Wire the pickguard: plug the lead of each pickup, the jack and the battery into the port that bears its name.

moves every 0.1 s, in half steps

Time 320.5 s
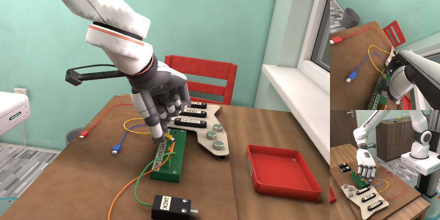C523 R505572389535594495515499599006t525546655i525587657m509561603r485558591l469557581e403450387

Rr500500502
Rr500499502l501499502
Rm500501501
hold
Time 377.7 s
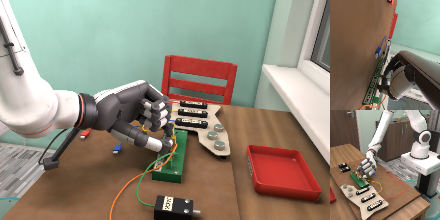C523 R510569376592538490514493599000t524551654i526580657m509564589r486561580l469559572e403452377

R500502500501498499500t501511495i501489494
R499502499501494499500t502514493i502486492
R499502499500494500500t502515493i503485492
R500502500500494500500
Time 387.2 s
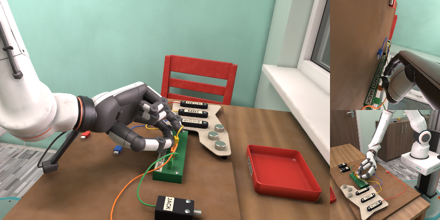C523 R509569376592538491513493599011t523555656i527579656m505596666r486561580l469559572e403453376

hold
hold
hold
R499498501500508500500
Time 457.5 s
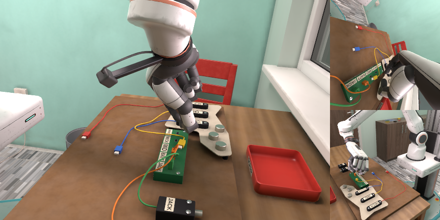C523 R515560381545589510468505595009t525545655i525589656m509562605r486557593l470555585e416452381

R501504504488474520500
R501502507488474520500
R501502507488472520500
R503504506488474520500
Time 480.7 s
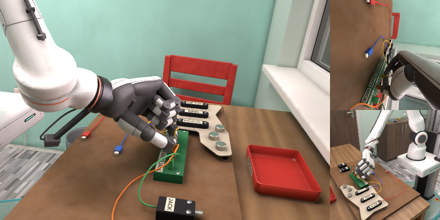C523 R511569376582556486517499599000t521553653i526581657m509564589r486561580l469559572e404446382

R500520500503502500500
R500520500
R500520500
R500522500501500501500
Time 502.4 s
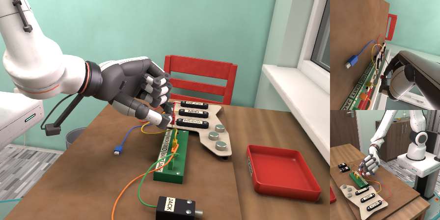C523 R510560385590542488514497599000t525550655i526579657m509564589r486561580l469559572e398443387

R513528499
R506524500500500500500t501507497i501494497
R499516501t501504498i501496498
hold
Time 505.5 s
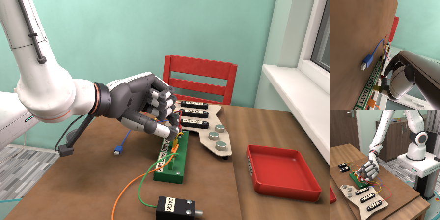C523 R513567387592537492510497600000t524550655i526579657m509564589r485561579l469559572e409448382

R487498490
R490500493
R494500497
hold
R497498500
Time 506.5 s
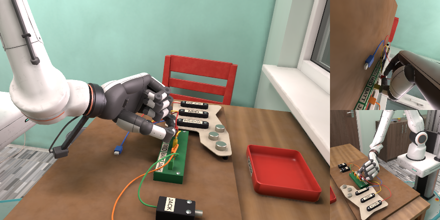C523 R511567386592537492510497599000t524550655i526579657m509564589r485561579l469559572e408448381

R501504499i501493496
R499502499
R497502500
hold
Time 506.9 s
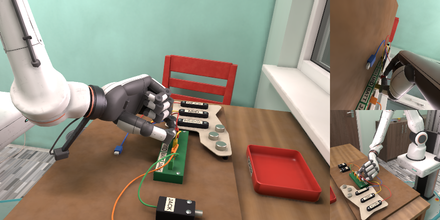C523 R512568385593537492510497600000t524550655i526579657m509564589r485561579l469559572e409448381

R499500501500498500500
R500500503500496500500
hold
R500500500500502500500
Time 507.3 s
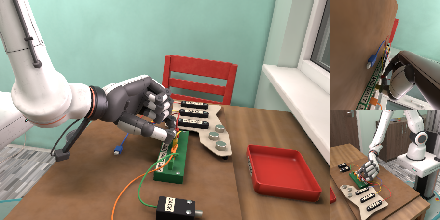C523 R512568386593537494508497600000t524550655i526579657m509564589r485561579l469559572e409449380

R500502500500506500500t501509496i501492496
Rt501508496
R497502500t502509496i502491496
R499502499501498499500t502511495i502490494
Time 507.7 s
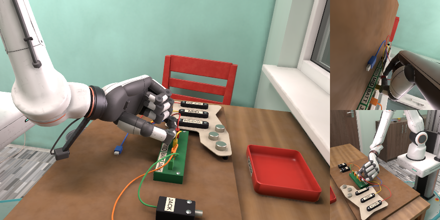C523 R512568386592537491510497599000t524550655i526579657m509564589r485561579l469559572e409448381

Rt502512494i502488493
Rt502514494i502487493
Rt503515493i503486492
Rt503516492i503485491
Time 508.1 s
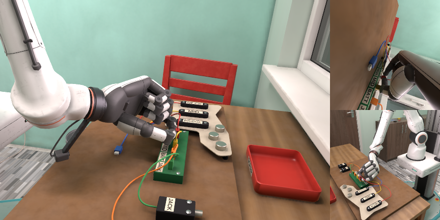C523 R512568386593537492510497599000t523550655i526579657m509564589r485561579l469559572e410449380

hold
hold
R499498499499502499500
R497498500499504499500
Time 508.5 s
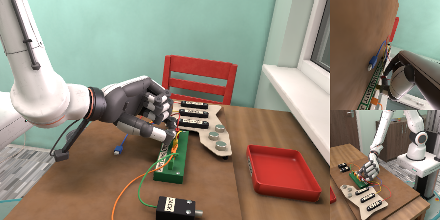C523 R512568385593537491511497599000t523550655i526579657m509564589r485561579l469559572e409449380

R499496501500506497500t504514493i503487493
R499496501500506497500t503510495i502491495l500500499
R497498500499506499500t502508496i501493496
R499498499499506499500
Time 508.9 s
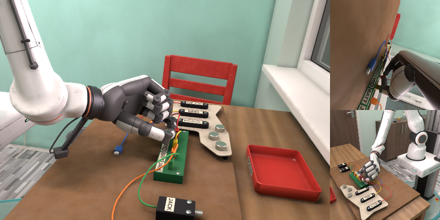C523 R511568385593535487515497599000t524550655i526579657m509564589r485561579l468559571e409448382

R500498500500504497500l501500500
hold
hold
hold
R496500499
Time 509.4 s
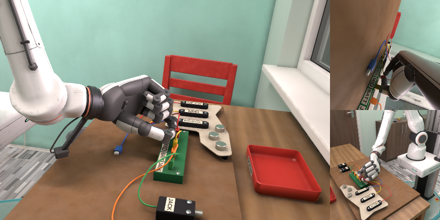C523 R512568385593534486516497599000t524550655i526579657m509564589r485561579l468559571e409448382

hold
R497500497500498500500
hold
R499500499
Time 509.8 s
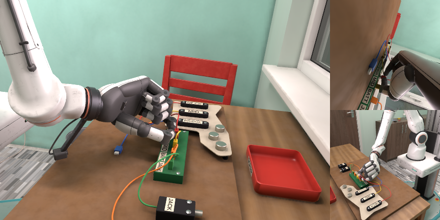C523 R511568385593534487515497599000t524550655i526579657m509564589r485561579l468559571e409448381

hold
R500502500
hold
R499502501500498500500t502509496i502492496l501500501
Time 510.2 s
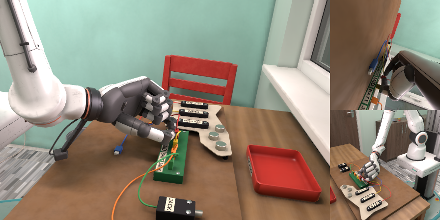C523 R511568385593534487515497599000t524550655i526579657m509564589r485561579l468559571e409448381

Rt502510495i502491495
Rt503512494i502489494
R500502500t502514494i502487493
Rt501509496i501491496
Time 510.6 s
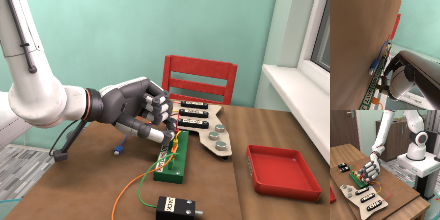C523 R511569385593534487515497599000t524550655i526579657m509564589r485561579l469559572e410449381

hold
Rt502511495i502490495
Rt502512495i502488494
Rt503514494i503487493
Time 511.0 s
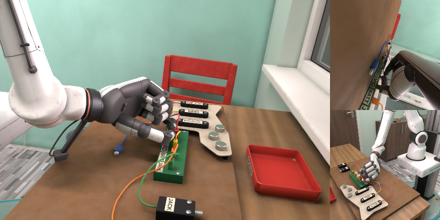C523 R511569385593534487515497599000t523550655i526579657m509564589r485561579l469559572e410449381

Rt503515493i503486492
Rt503516493i503485492
R499498499t502513494i502487493
R499494499t502512495i502488494
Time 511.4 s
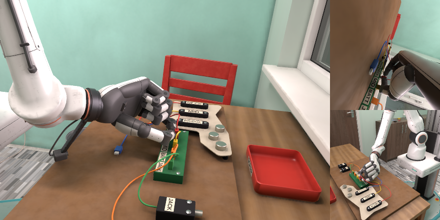C523 R511569385593535487515497599000t524550656i527579658m509564589r485561579l469559572e410449381

R497490500t502510495i501490495
R493486501t501507497i500494497
R486482503t501506497i500495497m500500501r500500501
R480480503m500499502r500499502l501499502
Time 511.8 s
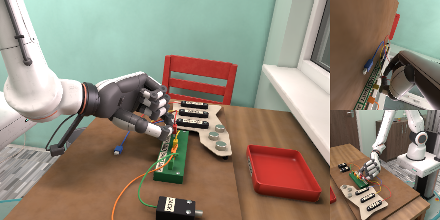C523 R509565386593534487515497599000t524550656i526579658m509564589r485561580l469559572e406447382

R472480505500498500500t501505497m500499503r500499502
R467480507500494503500m500499503r500499502l501499502
R472486505497484508500m500500503r500499502l501500502
R477492503497474514500t501506497
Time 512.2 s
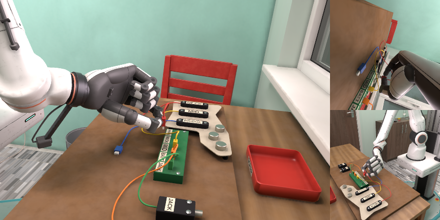C523 R503562387592538495506499600000t524550656i526579658m509563593r486560583l469558575e399444385

R480494503496470518500t501507497i501494497m500501500r500500499l501500500
R480496503494470520500m500500498r500501498l500500499
R480498503493472521500t501508497i501493497m500501497r500501497l500501498
R480498503493472524500i501492496m500500497l500501498
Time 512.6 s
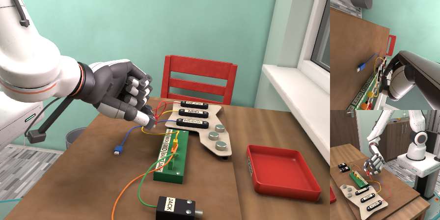C523 R498562389585551512484503599000t524550656i526579658m509564591r486561581l469559574e397443385

R480498503491472523500t501509496r500501498
R480498503491472523500m500500499
R480500503490472524500
R482500504488474522500
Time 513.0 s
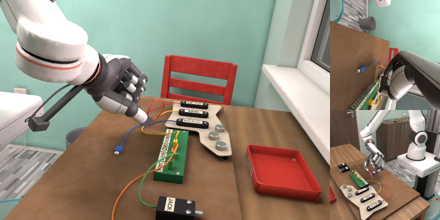C523 R494563390573564523466505594000t524550656i526579658m509564590r486561580l469559573e398443385

R480500505488474522500
R479500504487474524500
R482502504486474522500
R482502504486476522500
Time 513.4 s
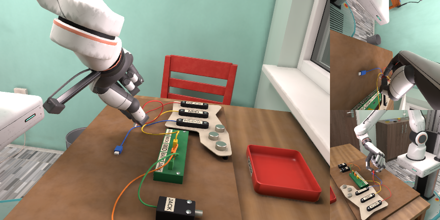C523 R488564392554579529445507583000t524550656i526579658m509564590r486561580l469559573e401444386

R480502505486476522500
R480502505483476522500
R480504505481478521500
R480504505481478521500
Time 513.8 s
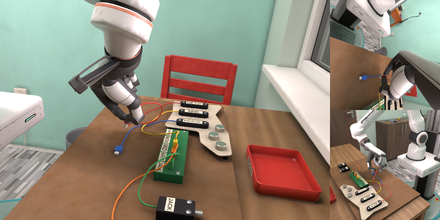C523 R483565393537589527432507573000t524550656i526579658m509564590r486561580l469559573e405446387

R482504504481478521500
R482504504480478520500t501508496i501493496m500500499
R482504504479478518500
R482506507477480520500t501509496i501492496
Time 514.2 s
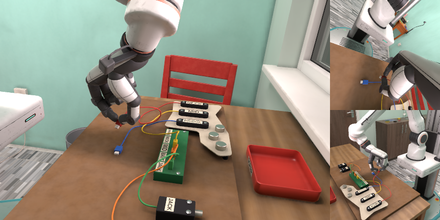C523 R478567394517597515419505558000t524550656i526579658m509564589r486561580l469559573e410447390

R483506505476480518500t501508496i501493496
R483506505477480517500
R483506505476480515500t501509496i501492496
R483508505474480517500t501508497i501493496
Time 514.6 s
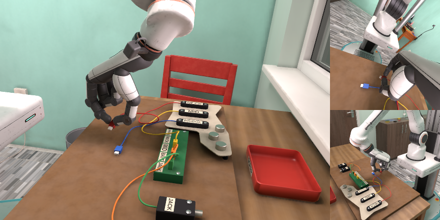C523 R473569394503600498410504544000t524550656i526579658m509564589r486561580l469559573e415449395

R484508504473480515500t501506497i501495497m500500501
R484508504473482512500t501505498m500500503r500499501l501499502
R484508504473482512500t501506497m500499504r500499502
R484508504473480512500t501505498i501495498m500499504r500499503l501499503
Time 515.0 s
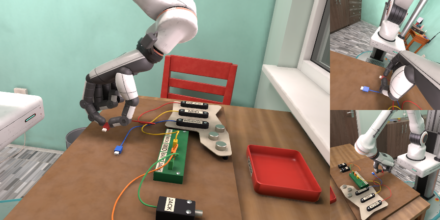C523 R470571395494597477404501529000t524550656i526579658m509563592r486560582l469558574e420452401

R487510504473480510500
R487510504472482508500m500500502r500499502
R486514503476486507500
R487518504482488504500l501500501
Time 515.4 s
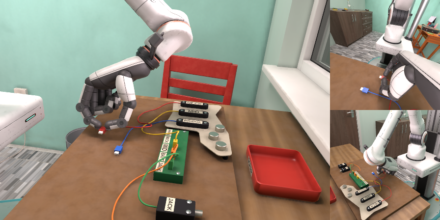C523 R467574395493590458401500517000t524550656i526579658m509563594r486559584l469558576e424454407

R490518501
R493516501497498500500
R496508499t500506497i501495497
hold
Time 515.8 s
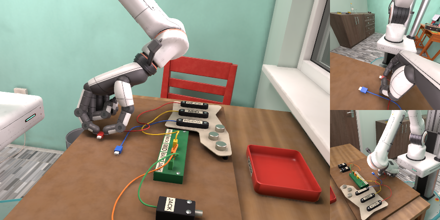C523 R466577395493589455401500515000t524550656i526579658m509563594r486559584l470558576e425456409

hold
R499500499t501505498
R499502499
R499502499
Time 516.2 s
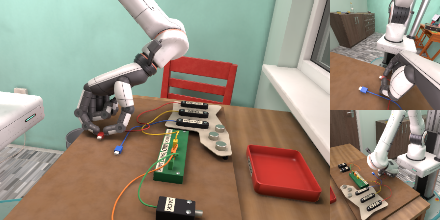C523 R466578395493589455401500515000t524550656i526579658m509563594r486559584l470558576e425456409

R497502500
hold
hold
hold
Rt500503499i500498499
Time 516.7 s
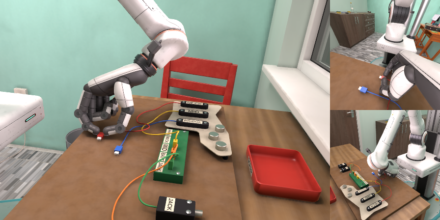C523 R466578395493589455401500515000t524550656i526579658m509563594r486559584l470558576e426456409

Rt500501500i500499500
Rt500499500i500501500
Rt500498500i500502500
Rt500497500i500503500
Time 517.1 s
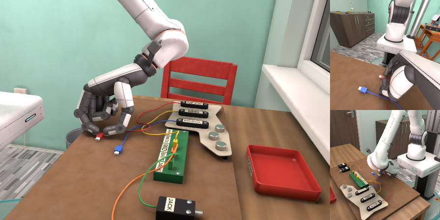C523 R466578395493589455401500515001t524549656i526579658m509563594r486559584l470558576e426456409

Rt500494499i499508499m500500503r500499503l500499502
Ri499508499m500498505l500498505
Rt500498499m499500508l500498506
Rm499500507r500500503l501499505
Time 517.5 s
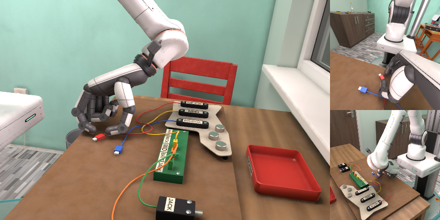C523 R466578395493589455401500515010t524544655i525588657m509562601r486558588l469555582e426456409

Rm500500503r500500503
Ri500499500m500500503r500500503l501500502
Rt501501500r500500503
R499498501
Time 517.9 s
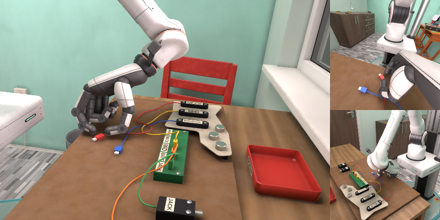C523 R466578395493589455401500515009t524545655i525588657m509562605r486558592l470555584e426456409

R500496503r500499502
R500496503m500500501r500499502
R500496503
R499496501
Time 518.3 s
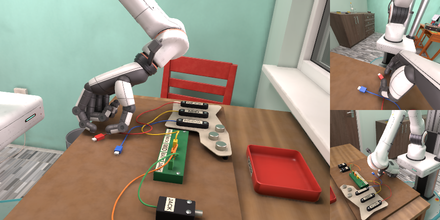C523 R466578396493589455401500515008t525545655i525588657m509561605r486557594l470555584e426456410

hold
hold
hold
R499488499500502500500t500499500i500501500
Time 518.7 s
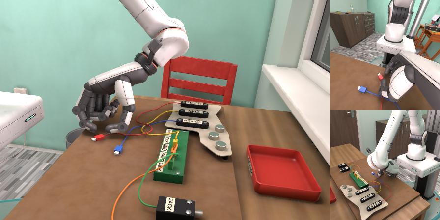C523 R466577396493589455401500515008t525545655i525588657m509561605r486557594l470555584e425456410

R501480499500506500500
R503480497501516499500
R503486497500528500500
R504490496500532500500
